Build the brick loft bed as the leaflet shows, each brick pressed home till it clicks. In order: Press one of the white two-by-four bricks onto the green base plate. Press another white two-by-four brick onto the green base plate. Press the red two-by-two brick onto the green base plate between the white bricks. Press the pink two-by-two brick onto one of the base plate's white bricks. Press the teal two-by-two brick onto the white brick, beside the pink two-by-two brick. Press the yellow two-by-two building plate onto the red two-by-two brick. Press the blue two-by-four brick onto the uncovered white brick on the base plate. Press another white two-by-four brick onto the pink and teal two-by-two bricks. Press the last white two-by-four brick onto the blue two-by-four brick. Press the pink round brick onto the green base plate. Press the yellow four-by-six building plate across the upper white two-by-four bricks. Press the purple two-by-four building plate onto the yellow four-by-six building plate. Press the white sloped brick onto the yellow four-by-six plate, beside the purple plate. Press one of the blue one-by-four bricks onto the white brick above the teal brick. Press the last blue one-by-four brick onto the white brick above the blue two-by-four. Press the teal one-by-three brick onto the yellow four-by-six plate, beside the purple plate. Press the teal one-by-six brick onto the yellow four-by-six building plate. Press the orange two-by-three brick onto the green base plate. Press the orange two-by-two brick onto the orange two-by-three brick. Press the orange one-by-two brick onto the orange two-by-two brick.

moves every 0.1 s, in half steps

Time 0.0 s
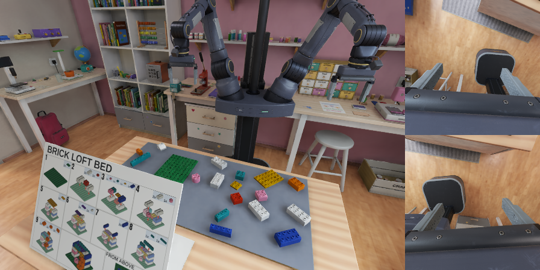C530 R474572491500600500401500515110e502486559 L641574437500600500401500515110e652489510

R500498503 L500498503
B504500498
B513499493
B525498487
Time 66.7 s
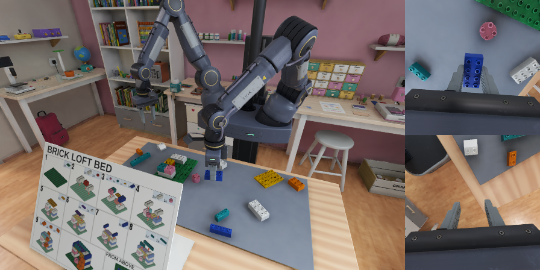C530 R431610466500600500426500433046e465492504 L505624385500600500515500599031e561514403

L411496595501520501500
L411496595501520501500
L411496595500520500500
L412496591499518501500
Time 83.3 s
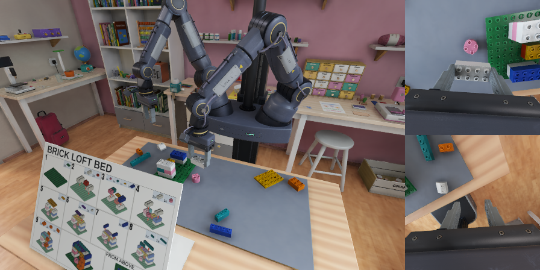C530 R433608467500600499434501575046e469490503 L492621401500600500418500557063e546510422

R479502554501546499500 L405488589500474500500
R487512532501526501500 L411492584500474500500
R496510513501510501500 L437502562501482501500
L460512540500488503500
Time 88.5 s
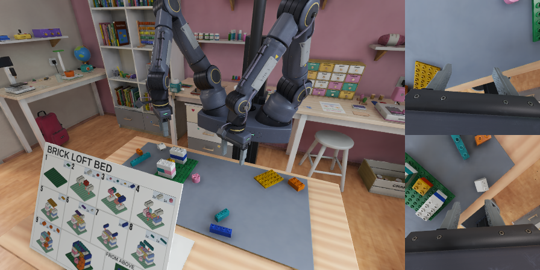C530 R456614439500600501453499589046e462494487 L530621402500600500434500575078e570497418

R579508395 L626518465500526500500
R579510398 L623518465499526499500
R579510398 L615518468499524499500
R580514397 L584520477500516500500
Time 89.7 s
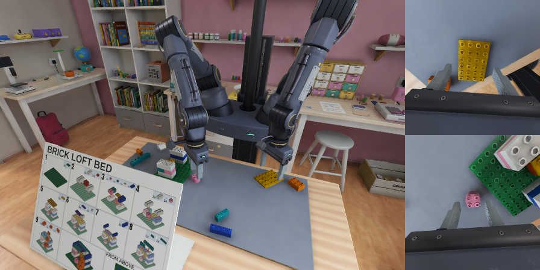C530 R491628391500600501454499589046e471513441 L562628392500600500452500588078e588498410

R501498501
hold
hold
L500500503
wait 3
R500512503
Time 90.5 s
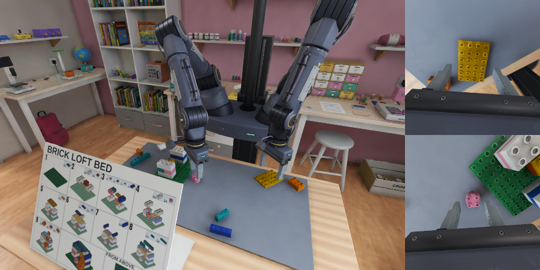C530 R491628391500600500454500589046e471513441 L562628392500600500452500588078e588498410

R500526503
R497534503
R499530501
R500518503
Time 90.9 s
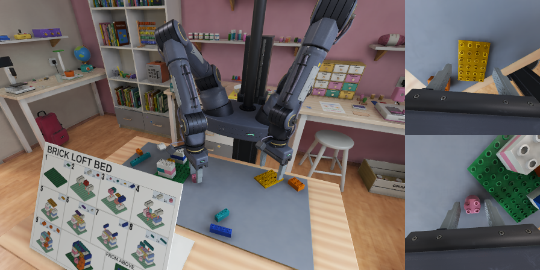C530 R491635391500600500454500589046e471516438 L562628392500600500452500588078e588498410

R501506501
hold
R501498501500500500460
R501498501500500500460
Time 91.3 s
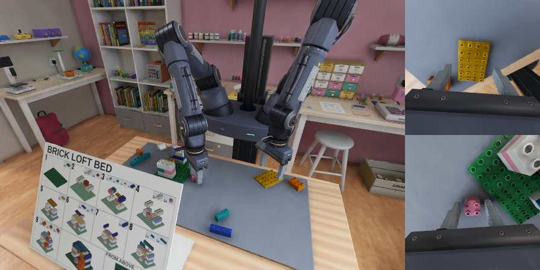C530 R491636391500600500454500589046e471517437 L562628392500600500452500588078e588498410

R501498501499500501460
R500500500499500501463
hold
hold
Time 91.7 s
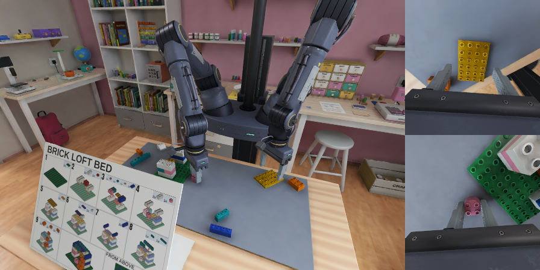C530 R491635391500600500454500589030e471517437 L562628392500600500452500588078e588498410

hold
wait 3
R501480501499500499500
R500462503
R496454507500492500500
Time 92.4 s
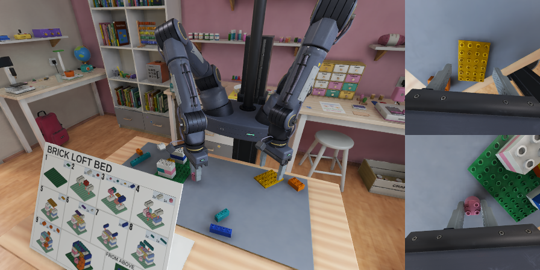C530 R491632391500600499454501589030e471514440 L562628392500600500452500588078e588498410

R491458513501484501500
R481472520500470500500
R473486529500458500500
R466496534500450500500
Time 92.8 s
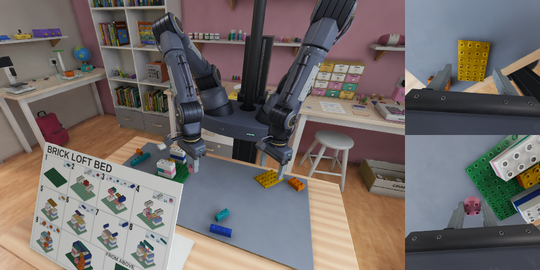C530 R487626395500600500437500577030e467511446 L562628392500600500452500588078e588498410

R462498538500444500500e456502533
R463502537500446500500e459504533
R467506535501450501500e467504527
R481518523501466501500
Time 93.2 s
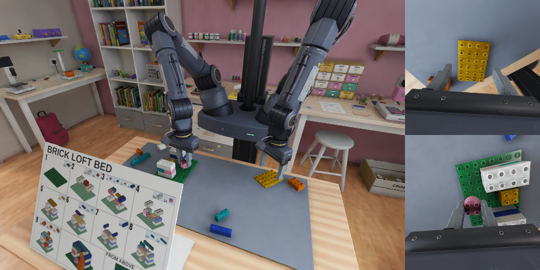C530 R479626403500600500412500547030e459511453 L562628392500600500452500588078e588498410

R491528513500482500500
R497526506
R501514501
hold
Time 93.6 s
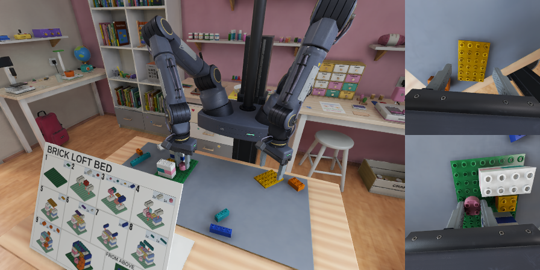C530 R477631404500600500408500540030e457513451 L562628392500600500452500588078e588498410

R501500501
hold
hold
R501502501
R500508503
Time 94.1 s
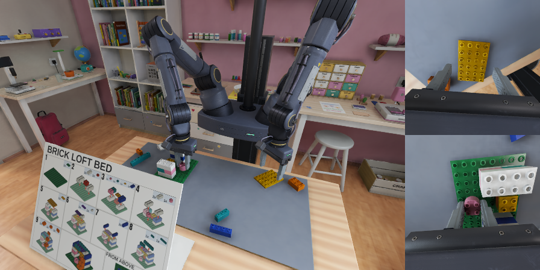C530 R478632404500600500408500540030e457514451 L562628392500600500452500588078e588498410

R500510503
R501510501
hold
hold
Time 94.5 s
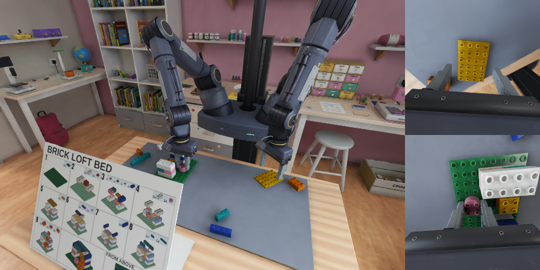C530 R477633404500600500408500540030e457514450 L562628392500600500452500588078e588498410

R501510501
R502516504
R502520507501500499500
R502520507503500500500
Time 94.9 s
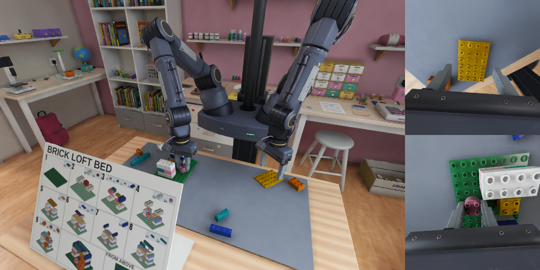C530 R477634404500600500408500540030e457515450 L562628392500600500452500588078e588498409

R500522508
hold
R500522508
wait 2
R502512504501500499500 L499514501
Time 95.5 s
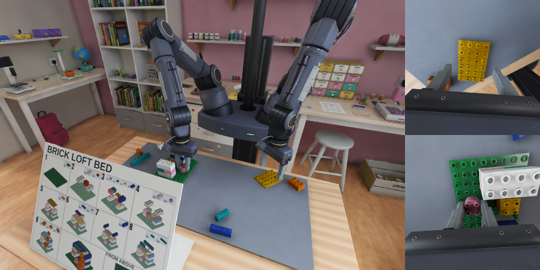C530 R477634404500600500408500540030e457515450 L562629392500600500452500588078e588498409

R501502501500500500500 L497532500
R501500501 L497538500
L501534501
L503522503
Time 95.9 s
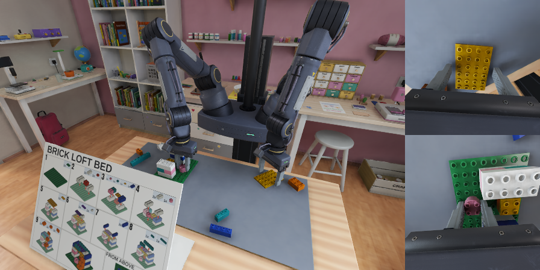C530 R477634404500600500408500540030e457515450 L562636392500600500452500588078e582503405

L501508501
hold
R501500501500500500513 L501498501499500501460
L501500501499500501460
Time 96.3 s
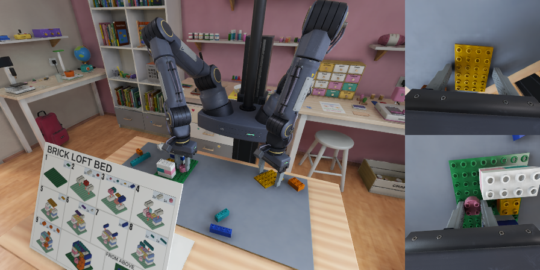C530 R477634404500600500408500540030e457515450 L562637392500600500452500588078e581503405

L501500501500500500460
L501500501500500500460
L501498501500500500490
L501498501500500500490
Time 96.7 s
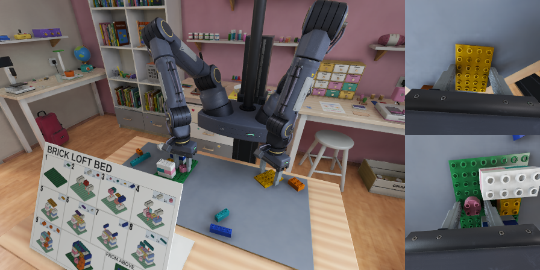C530 R477634404500600500408500540043e457515450 L562637392500600500452500588063e581503405

L500500500500500500490
hold
L501500501
hold
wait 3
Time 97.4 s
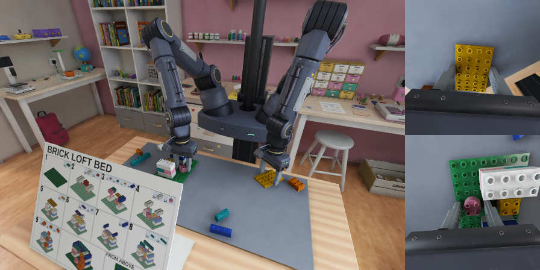C530 R477634404500600500408500540043e457515450 L562637392500600500452500588063e581503404

R500476503 L501478501
R493452507500502500503 L496456502500498500500
R468430522500512500500 L473446508500494500500
R439426542500524500500 L442454512500488500500
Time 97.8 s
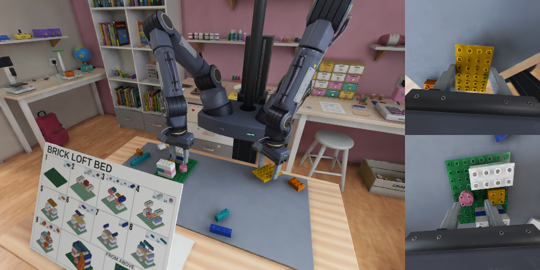C530 R473623407500600500411500545046e457509457 L558628393500600500450500586063e585499409

R414438559500532500500 L407466517500482500500
R403460568500536500500e482470590 L382476521500476500500
R393474573500540500500 L372482523500474500500
R389478577500542500500 L368482524501474501500
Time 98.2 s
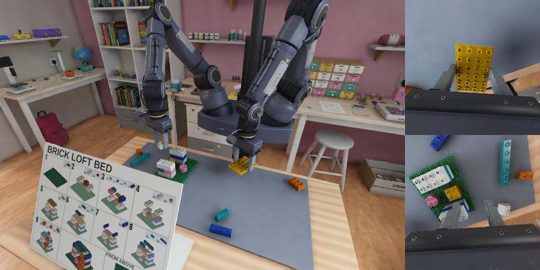C530 R451615422500600500427500568046e454502476 L532623397501600500435501576063e572498415

R389478577500542500500 L369482523500474503500
R391480576500540500500 L372482523499474501500
R388480579501542501500 L369482523499474501500
R392480574501542501500 L372482523501474501500
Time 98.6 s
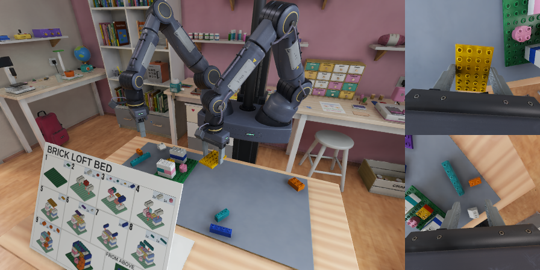C530 R427611438500600500451500587046e454499489 L504619402500600500422500562063e556503421

R398480571501540501500 L375482523501474501500
R405484567500536500500 L372482523499474501500
R431496550500526500500 L372484523499474501500
R464508527501514501500 L382488521499476501500
